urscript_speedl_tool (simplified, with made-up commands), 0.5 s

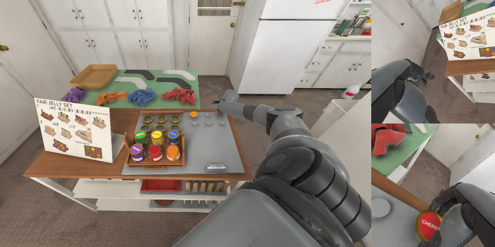R 241 639 733, 2 100 2, 12 -2 99, 58, tips 17 10 124, 27 84 125, 6 84 124, -13 41 61. L -554 248 -20, 0 100 0, 57 0 -82, 96, tips 17 13 122, 29 -106 123, 6 -107 125, -18 -107 121. Base. Head -35 46. Camera 692, 0 72 69, 100 0 0

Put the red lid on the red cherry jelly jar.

right: speedl(in_tool([0.067, -0.074, -0.198, -0.01, 0.01, -0.29]), a=5)
right: rq_move(142)
right: set_thumb([0.000, 0.000, 0.000])
right: set_index([0.000, 0.000, 0.000])
right: set_middle([0.000, 0.000, 0.000])
right: set_ring([0.000, 0.000, 0.000])
left: speedl(in_tool([0.000, 0.000, 0.000, 0.00, 0.00, 0.00]), a=5)
left: rq_move(0)
left: set_thumb([0.000, 0.000, 0.000])
left: set_index([0.000, 0.000, 0.000])
left: set_middle([0.000, 0.000, 0.000])
left: set_ring([0.000, 0.000, 0.000])
set_base([0.000, 0.000, 0.000])
set_head([0.00, 0.00])
